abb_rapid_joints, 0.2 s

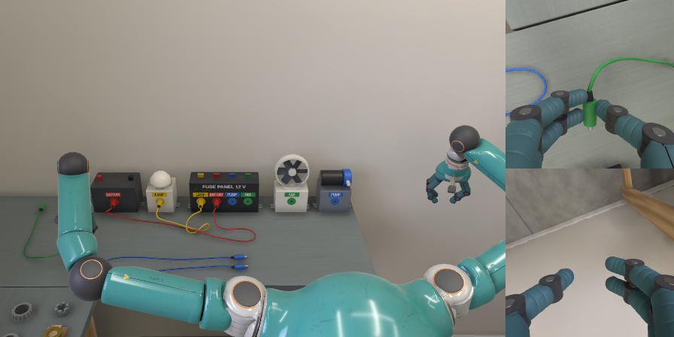R joints 138 106 -64 112 -78 109 151, 471 -388 138, 28 -11 -95, 38 92 0, 32, tips 0 -25 145, 12 24 147, -12 24 146. L joints 140 117 -83 76 -91 107 55, 434 653 90, 10 14 -98, 38 91 17, 7, tips 0 13 145, 12 -10 146, -12 -12 146. Torso joints 233. Base. Camera -633 292 905, 86 -9 -50, -10 -100 1
T_ROB_R: MoveAbsJ [138.2,105.5,-63.8,111.6,-77.9,108.5,151.3], vmax, fine, tool0;
T_ROB_R: g_MoveTo 32.0;
T_ROB_R: Set_thumb [0.0,-25.2,145.4];
T_ROB_R: Set_index [11.5,23.9,146.5];
T_ROB_R: Set_middle [-11.5,23.9,146.3];
T_ROB_L: MoveAbsJ [140.3,116.6,-82.6,75.7,-90.9,106.5,55.1], vmax, fine, tool0;
T_ROB_L: g_MoveTo 6.9;
T_ROB_L: Set_thumb [0.0,13.0,144.9];
T_ROB_L: Set_index [11.5,-10.0,146.3];
T_ROB_L: Set_middle [-11.5,-12.0,146.5];
Set_torso [232.6];
Set_base [0.0,0.0,0.0];

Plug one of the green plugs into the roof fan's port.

T_ROB_R: MoveAbsJ [138.2,105.6,-63.8,111.7,-77.9,108.4,151.3], vmax, fine, tool0;
T_ROB_R: g_MoveTo 32.1;
T_ROB_R: Set_thumb [0.0,-25.9,145.8];
T_ROB_R: Set_index [11.5,25.1,146.8];
T_ROB_R: Set_middle [-11.5,23.9,146.1];
T_ROB_L: MoveAbsJ [140.3,116.6,-82.6,75.7,-90.9,106.6,55.2], vmax, fine, tool0;
T_ROB_L: g_MoveTo 0.0;
T_ROB_L: Set_thumb [0.0,-3.8,137.2];
T_ROB_L: Set_index [11.5,2.8,141.0];
T_ROB_L: Set_middle [-11.5,2.0,140.4];
Set_base [-2.7,-27.5,1.4];
